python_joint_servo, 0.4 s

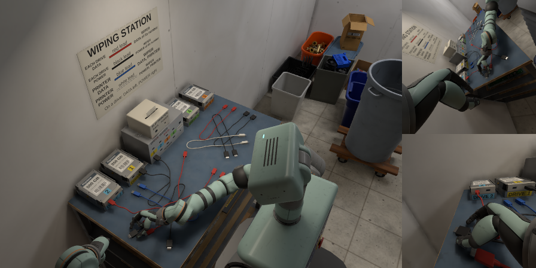R joints 45 13 -60 91 12 -65 138, 497 127 16, 23 75 -62, 95 -30 0, 21, tips 13 16 105, 13 62 106, 5 36 62. L joints 31 60 10 117 130 -120 13, 417 310 232, 15 8 -99, -42 91 0, 7, tips 13 -25 105, 13 -54 105, 5 -37 62. Torso joints 289. Base. Camera -32 483 1132, 38 -58 -71, -84 -55 0
right.servo_j([0.779, 0.218, -1.041, 1.584, 0.210, -1.128, 2.401])
right.gripper.move(0.021)
right.move_thumb(0.013, 0.016, 0.105)
right.move_index(0.013, 0.062, 0.106)
right.move_middle(0.005, 0.036, 0.062)
left.servo_j([0.545, 1.050, 0.178, 2.042, 2.270, -2.086, 0.229])
left.gripper.move(0.007)
left.move_thumb(0.013, -0.025, 0.105)
left.move_index(0.013, -0.054, 0.105)
left.move_middle(0.005, -0.037, 0.062)
torso.move(0.289)
base.move(0.000, 0.000, 0.000)

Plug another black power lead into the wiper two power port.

right.servo_j([0.773, 0.209, -1.046, 1.561, 0.189, -1.107, 2.403])
right.gripper.move(0.020)
right.move_thumb(0.012, 0.018, 0.104)
right.move_index(0.013, 0.061, 0.106)
right.move_middle(0.005, 0.037, 0.062)
left.servo_j([0.545, 1.049, 0.178, 2.040, 2.270, -2.087, 0.227])
left.move_middle(0.005, -0.037, 0.063)
